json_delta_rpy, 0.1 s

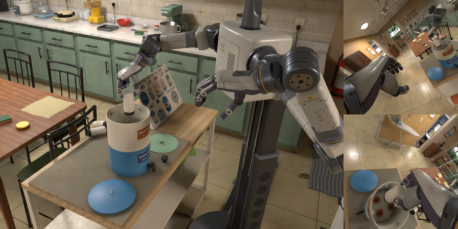R 516 -123 1225, 0 0 -100, 100 0 0, 26, tips 15 19 124, 15 74 126, 6 45 63, -10 43 56, -22 41 51. L 395 429 1432, 30 -28 -91, -66 63 -41, 50, tips 15 -14 125, 21 -79 125, 4 -79 125, -13 -80 121, -27 -82 110. Base. Camera 707 1023 1776, -28 -83 -49, -95 31 3

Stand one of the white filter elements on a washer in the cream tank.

{"right": {"position": {"x": -0.1, "y": 0.8, "z": -0.5}, "grip": 0.11}}
